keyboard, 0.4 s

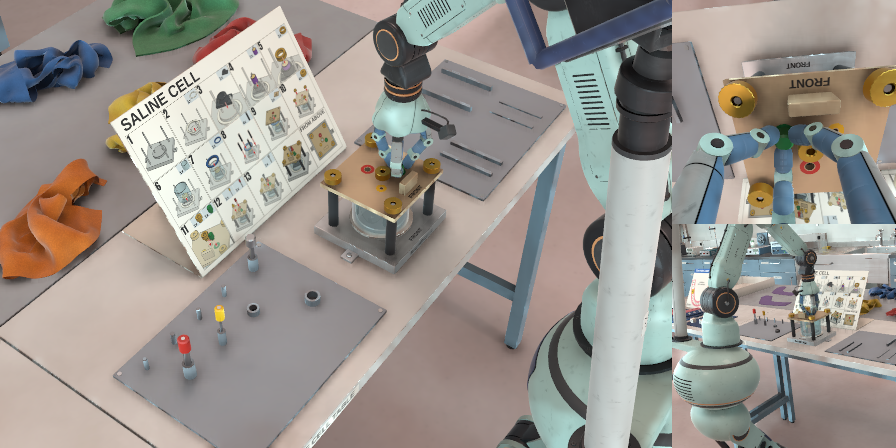R 100 971 1125, 0 100 0, -94 1 -33, 11, tips 0 -13 145, 12 7 146, -12 6 146. Base. Camera 1100, 0 70 71, 100 1 0

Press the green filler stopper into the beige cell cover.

> r7 thumb 0 -24 13 index 30 17 22 middle -31 17 23
